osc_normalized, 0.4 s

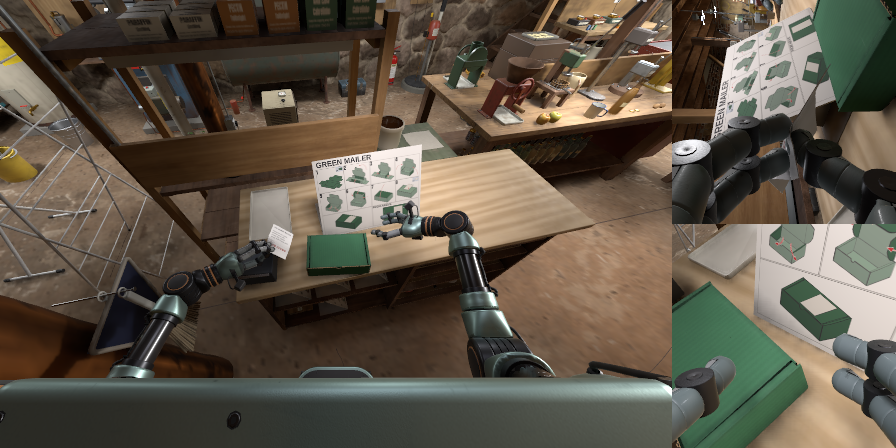R 576 -150 1007, 40 74 -54, 80 -57 -18, 58, tips 0 -38 145, 12 37 146, -12 37 147. L 477 208 1024, 60 -79 -14, -9 11 -99, 0, tips 0 10 146, 12 -3 145, -12 -3 145. Base. Head 0 53. Camera 127 3 1619, 60 0 -80, 0 -100 0

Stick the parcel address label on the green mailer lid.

[-0.003, -0.007, 0.001, 0.000, 0.000, 0.000, 0.08, 0.000, 0.000, 0.000, 0.000, 0.000, 0.000, 0.000, 0.000, 0.000, -0.003, -0.007, 0.003, 0.000, 0.000, 0.000, 0.99, 0.000, 0.000, 0.000, 0.000, 0.000, 0.000, 0.000, 0.000, 0.000, -0.117, -0.405, 0.100, 0.000, 0.000]
